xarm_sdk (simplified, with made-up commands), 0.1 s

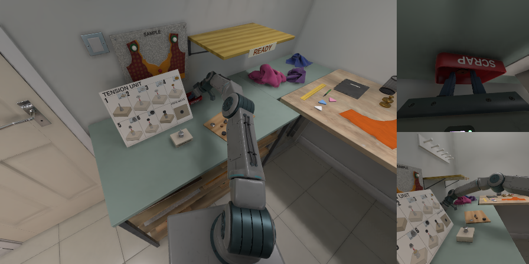R 866 16 22, 45 50 -74, -74 67 1, 32. Base. Camera 1 135 641, 65 -12 -75, -19 -98 0
arm.set_servo_cartesian([865.6, 16.0, 22.1, 179.3, 42.1, -132.9])
arm.set_gripper_position(247)
base.move(0.0, 0.0, 0.0)

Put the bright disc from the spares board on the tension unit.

arm.set_servo_cartesian([865.7, 16.0, 23.0, 179.4, 42.0, -132.9])
arm.set_gripper_position(317)
base.move(-0.1, 0.0, 0.0)
